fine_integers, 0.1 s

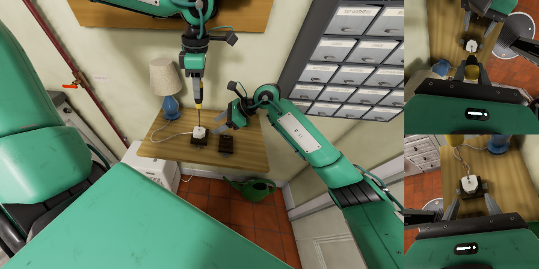R 489 179 954, -22 65 -72, 95 33 0, 63. L 463 246 1097, 1 0 -100, -91 -42 -1, 28. Camera 124 40 1331, 58 32 -75, 49 -87 0
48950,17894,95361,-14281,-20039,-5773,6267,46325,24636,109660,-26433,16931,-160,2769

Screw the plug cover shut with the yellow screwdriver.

48960,17886,95353,-14273,-20035,-5774,6267,46361,24695,108900,-24642,19445,-79,10
